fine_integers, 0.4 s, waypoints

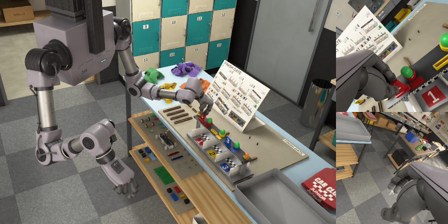R 481 -330 324, 0 0 -100, 100 0 0, 43, tips 15 18 124, 23 76 125, 5 76 125, -11 40 65, -27 38 59. L 439 428 190, -12 -1 -99, -50 -86 7, 0, tips 15 -40 124, 21 -54 125, 5 -54 125, -12 -43 55, -28 -40 51. Base. Camera 979 -952 1203, -40 72 -57, 86 51 4
48080,-33018,32432,-22224,-22193,42,4252,1483,1827,12449,2309,7578,12530,500,7581,12493,-1131,4006,6549,-2707,3769,5910,43936,42834,19048,29920,-8045,-1740,0,1485,-4023,12437,2101,-5385,12542,500,-5431,12493,-1180,-4311,5543,-2776,-4021,5091,0,0,0

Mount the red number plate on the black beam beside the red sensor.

48077,-33063,32423,-22225,-22193,46,4233,1452,1799,12449,2310,7633,12526,500,7616,12486,-1150,3962,6526,-2712,3767,5919,43627,42514,18783,30657,-8608,-536,0,1730,-5722,11814,2000,-4288,12088,500,-4797,12135,-1165,-4274,5577,-2736,-3949,5166,0,0,0
